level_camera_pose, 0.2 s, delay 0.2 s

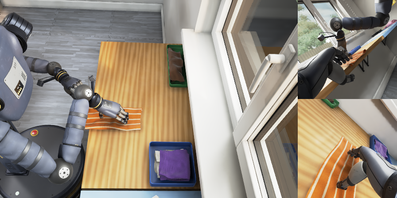R -107 1068 676, 2 100 0, 100 -2 0, 96, tips 16 -8 123, 21 106 124, 4 106 125, -13 107 122, -28 104 102. L -276 1074 765, 55 65 -53, -46 76 45, 45, tips 15 -17 124, 21 -77 125, 4 -77 125, -13 -77 122, -27 -79 109. Base. Camera 1846, 4 80 59, 100 -5 0
R473767419502600500600498500096t500500500i500500500m500500500r500500500l500500500 L431768441555565447454576545045t500500500i500500500m500500500r500500500l500500500 B500500500

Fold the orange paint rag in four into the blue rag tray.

R472761419509600501599491504096t500499502i500498500m500498500r500497500l500498501 L431768441555565447454576545046i500501500r500501500l500501500
